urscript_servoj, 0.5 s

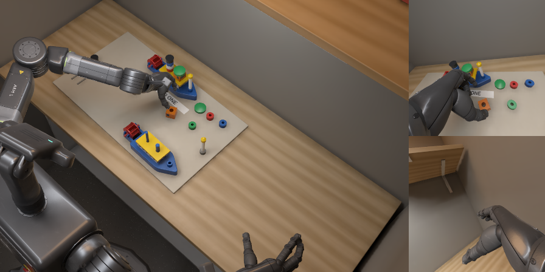R joints 17 52 67 134 66 -91 70, 328 -473 404, 86 38 -34, 49 -80 34, 96, tips 15 -12 123, 21 106 124, 4 106 125, -13 107 122, -28 104 102. L joints 106 36 -107 96 57 -61 106, 609 126 117, 15 -32 -94, -90 -44 0, 45, tips 15 -6 125, 15 -88 126, 6 -44 74, -10 -40 66, -21 -39 60. Torso joints 248. Base. Camera -60 -574 1405, 41 33 -85, 67 -74 3
servoj([0.2898, 0.8989, 1.1770, 2.3448, 1.1510, -1.5861, 1.2215]) # right
rq_move(0) # right
set_thumb([0.015, -0.012, 0.123]) # right
set_index([0.021, 0.106, 0.124]) # right
set_middle([0.004, 0.106, 0.125]) # right
set_ring([-0.013, 0.107, 0.122]) # right
set_little([-0.028, 0.104, 0.102]) # right
servoj([1.8451, 0.6221, -1.8700, 1.6802, 1.0016, -1.0734, 1.8581]) # left
rq_move(137) # left
set_thumb([0.015, -0.006, 0.125]) # left
set_index([0.015, -0.088, 0.126]) # left
set_middle([0.006, -0.044, 0.074]) # left
set_ring([-0.010, -0.040, 0.066]) # left
set_little([-0.021, -0.039, 0.060]) # left
set_torso([0.248])
set_base([0.000, 0.000, 0.0000])

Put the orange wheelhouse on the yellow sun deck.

servoj([0.2904, 0.8990, 1.1778, 2.3429, 1.1518, -1.5858, 1.2200]) # right
servoj([1.7639, 0.6066, -1.9225, 1.6674, 0.8859, -1.0098, 1.9452]) # left
rq_move(135) # left
set_thumb([0.015, -0.005, 0.124]) # left
set_middle([0.006, -0.044, 0.073]) # left
set_base([0.000, 0.000, -0.0001])
